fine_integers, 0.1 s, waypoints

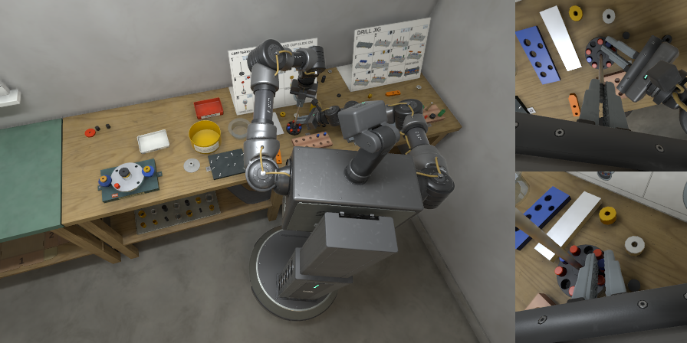R 605 87 45, 32 69 -64, 91 -42 0, 10. L 579 104 197, 0 0 -100, -17 -99 0, 7. Base. Camera -361 281 1244, 48 -1 -88, 7 -100 4
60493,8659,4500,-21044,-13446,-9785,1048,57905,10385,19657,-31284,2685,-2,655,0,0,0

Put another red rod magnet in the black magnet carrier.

60424,8689,3749,-21069,-13396,-9794,853,57934,10352,19781,-31286,2684,-10,10,0,0,-5
